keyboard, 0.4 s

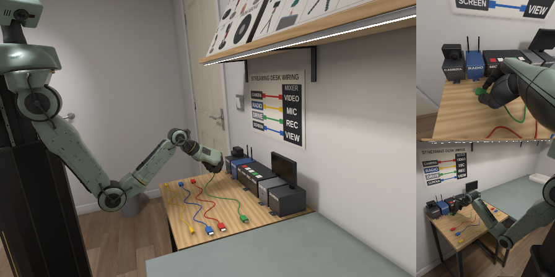R -13 432 1119, 6 88 47, 98 3 -20, 6, tips 20 40 149, 21 75 150, 8 54 77, -13 51 68. Base. Camera 504, -2 24 97, 100 10 0

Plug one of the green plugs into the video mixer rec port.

> d27 f1 s54 e24 x6 thumb -1 4 -2 index 0 -3 -1
